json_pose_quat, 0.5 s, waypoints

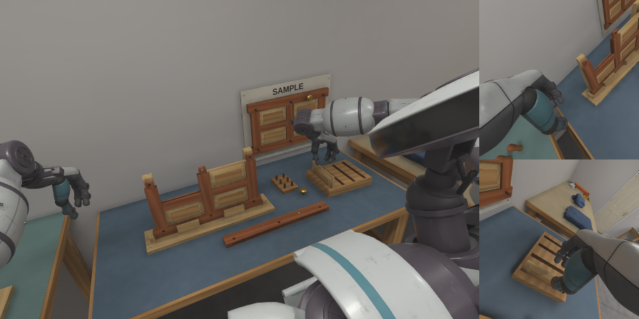R 827 -341 947, -1 -1 -100, -3 -100 1, 34, tips 21 30 153, 34 85 154, 9 85 155. L 700 619 1135, 0 0 -100, -96 29 0, 34, tips 21 -31 153, 33 -85 155, 9 -85 155. Base. Camera -65 370 1610, 82 -28 -50, -37 -93 -9
{"right": {"position": [0.827, -0.341, 0.947], "rotation": [0.005, 1.000, -0.016, -0.004], "gripper": 0.034, "thumb": [0.021, 0.030, 0.153], "index": [0.034, 0.085, 0.154], "middle": [0.009, 0.085, 0.155]}, "left": {"position": [0.700, 0.619, 1.135], "rotation": [0.001, -0.595, 0.804, -0.001], "gripper": 0.034, "thumb": [0.021, -0.031, 0.153], "index": [0.033, -0.085, 0.155], "middle": [0.009, -0.085, 0.155]}, "base": [0.000, 0.000, 0.000]}

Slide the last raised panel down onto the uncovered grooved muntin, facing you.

{"right": {"position": [0.826, -0.340, 0.874], "rotation": [0.006, 1.000, -0.015, -0.003], "index": [0.034, 0.085, 0.155]}, "left": {"gripper": 0.035, "index": [0.034, -0.086, 0.155]}}
